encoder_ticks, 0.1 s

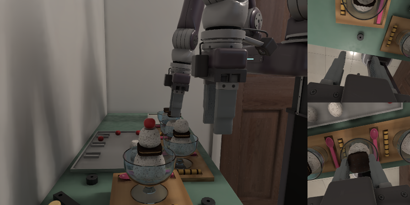R joints -38 23 50 89 -20 13 56, 357 18 121, 12 -1 -99, 1 -100 1, 42. L joints 29 8 50 102 1 19 -29, 324 332 172, 1 0 -100, 1 -100 0, 53. Torso joints 807. Base. Camera 448 701 272, -3 -98 -18, -100 3 1
1621,2308,2616,3066,1823,2199,2688,42,2374,2141,2622,3212,2058,2261,1722,53,807,0,0,2048

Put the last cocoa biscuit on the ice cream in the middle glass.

1622,2310,2613,3069,1830,2196,2680,40,2374,2141,2622,3212,2058,2261,1721,53,808,0,0,2048
